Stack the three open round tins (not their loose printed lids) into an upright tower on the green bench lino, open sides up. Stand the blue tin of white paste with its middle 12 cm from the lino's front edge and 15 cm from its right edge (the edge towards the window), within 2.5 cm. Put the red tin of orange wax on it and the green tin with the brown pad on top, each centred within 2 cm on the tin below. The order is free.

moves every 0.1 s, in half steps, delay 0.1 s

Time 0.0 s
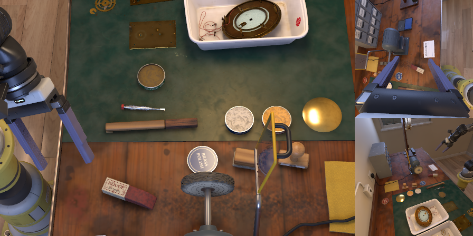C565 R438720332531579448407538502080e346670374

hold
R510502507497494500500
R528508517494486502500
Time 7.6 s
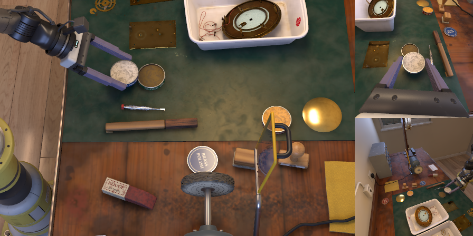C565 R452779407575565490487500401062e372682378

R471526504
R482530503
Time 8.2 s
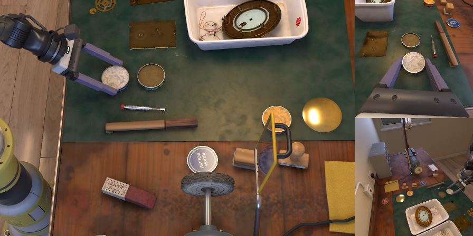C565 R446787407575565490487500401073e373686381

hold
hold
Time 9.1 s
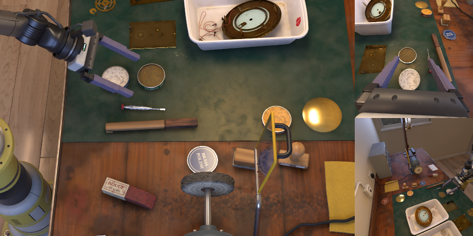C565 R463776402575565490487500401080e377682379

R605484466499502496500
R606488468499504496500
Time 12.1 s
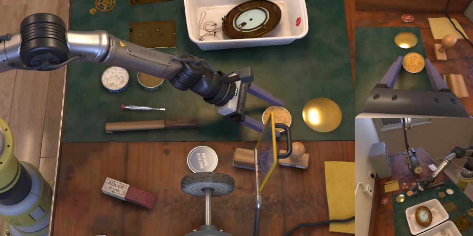C565 R535786380578560485481500402061e428705380

R476460508
R452448516
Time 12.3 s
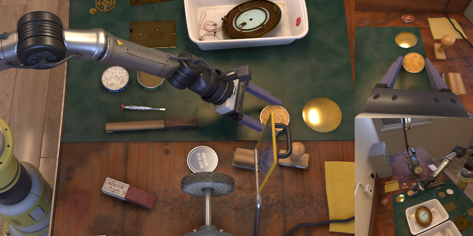C565 R533784380578560485481500402061e427704381

R425456524
R408466531
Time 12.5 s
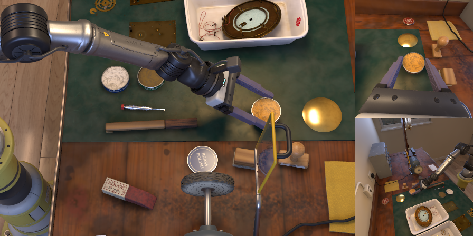C565 R524777383579560485481500402061e418696381

R401476532501498502500
R397484532
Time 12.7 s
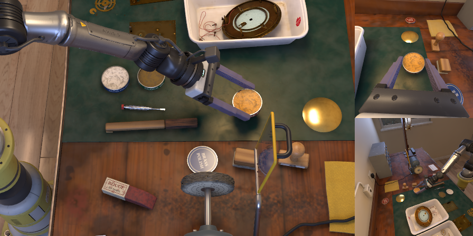C565 R513774387579560486482500402061e408691382

R395490534500498503500
R395494534500496503500
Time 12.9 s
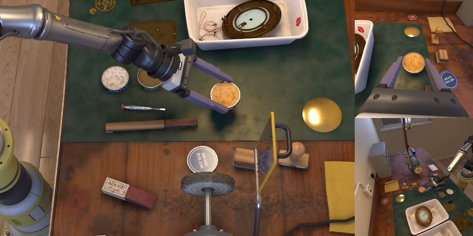C565 R501773390578561486483500402061e399688382

R397496532501496504500
R397498532
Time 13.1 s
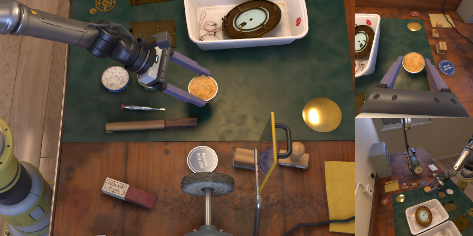C565 R490773394578562488484500401061e391685381

R395500534500498503500
R398504534501496502500
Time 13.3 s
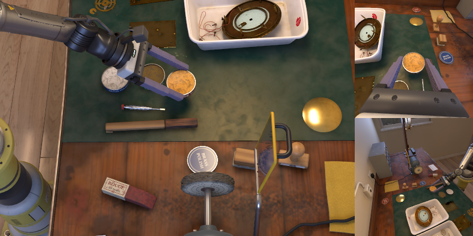C565 R478772398578562488485500401061e383683380

R404506532
R413506528500498503500
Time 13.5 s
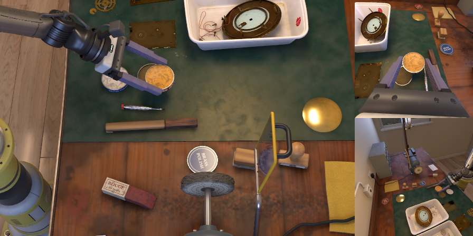C565 R468773401578562489486500401061e377682379

R425506524
R440508520
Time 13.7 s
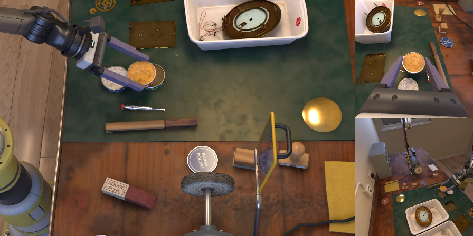C565 R459774404577563489487499401061e373681377

R454508515501500502500
R475506506
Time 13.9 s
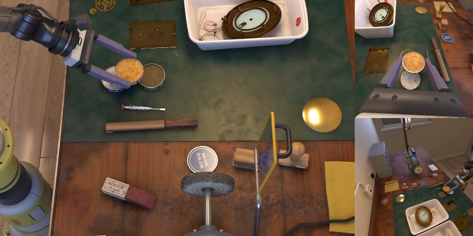C565 R454775406577563490487500401061e371681377

R492502503
hold
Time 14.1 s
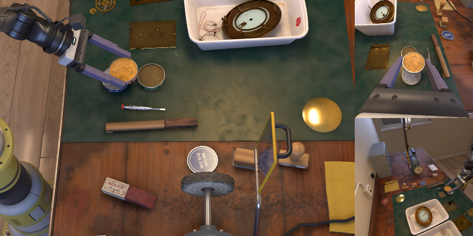C565 R453775406577563490487500401061e371681377

hold
R485508504
R470520507
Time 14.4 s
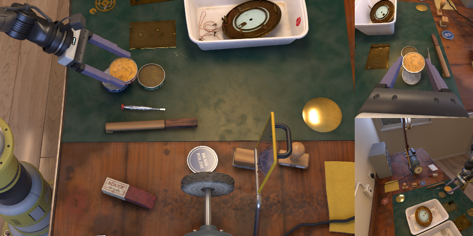C565 R452775406577563490487500401061e371681377

R472528506
R480530503
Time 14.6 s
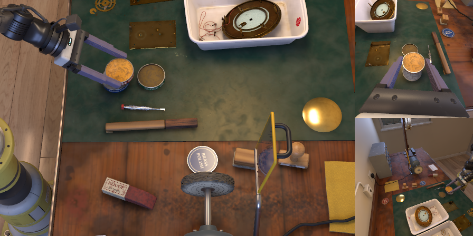C565 R449778407577563490487500401061e371683378

R490524503
R497518502500500500519
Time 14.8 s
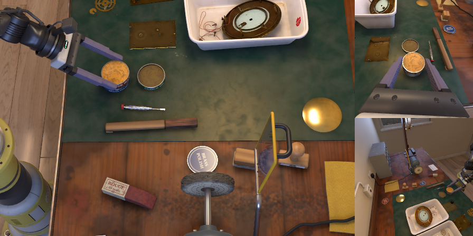C565 R447781407577563490487500401061e371683378

R498510501
hold
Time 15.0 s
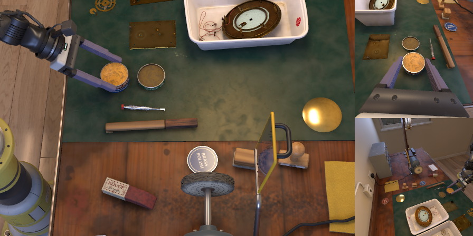C565 R447783407577563490487500401066e372684379

hold
hold
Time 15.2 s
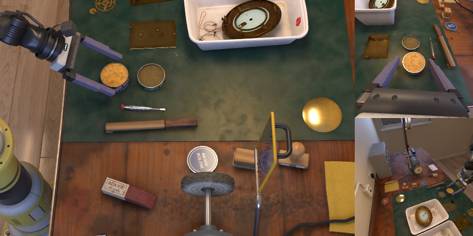C565 R446783407577563490487500401080e372684379

hold
R510478500501498502500
R521456502501494502500
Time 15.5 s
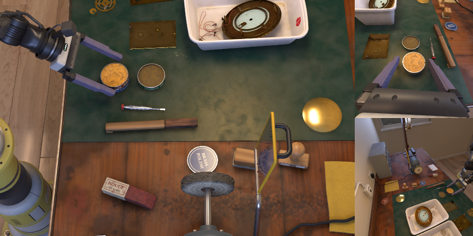C565 R447781408577564490488500401080e372683378

R536466505501484504500
R545488506499474508500
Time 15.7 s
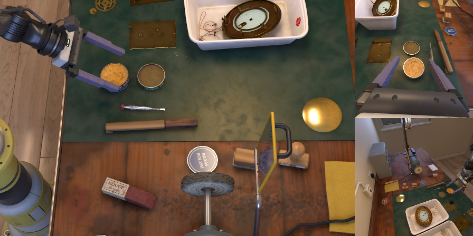C565 R451777408576565495493500400080e370681376

R543502508499472508500
R538510507500476507500
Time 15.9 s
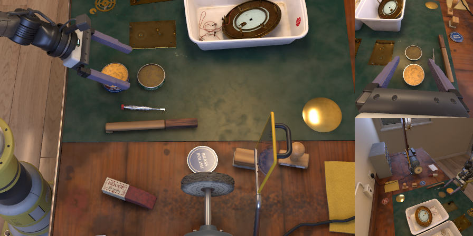C565 R456777409574568503504500400080e371681376

R534520505501484504500
R531522504500490503500
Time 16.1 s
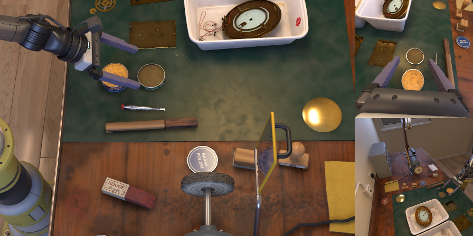C565 R460779409572569508511500401080e373683376

R517514502
hold
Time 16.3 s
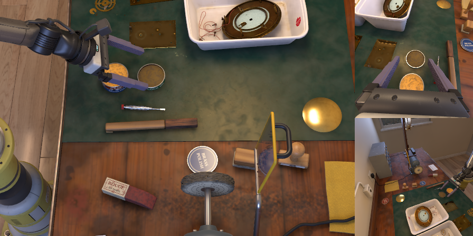C565 R462781410571570509513500401080e375684377

hold
hold
R515512496
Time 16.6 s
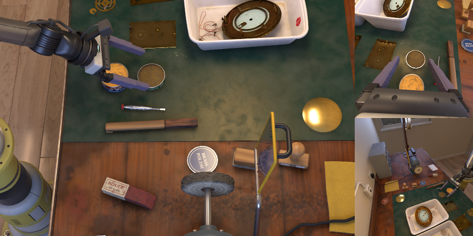C565 R462781410571570509513500401080e375684377

R525522494
R522524496
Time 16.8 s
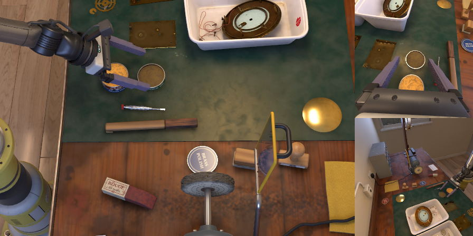C565 R464783409571570509513500401080e377686378

R514520499500500500460
R506514501500498500460
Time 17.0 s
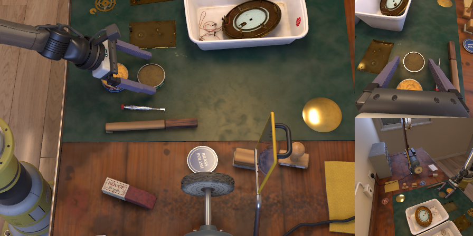C565 R466785409571570509513500401079e379688379

R500506500500500500460
R500502500500500500460
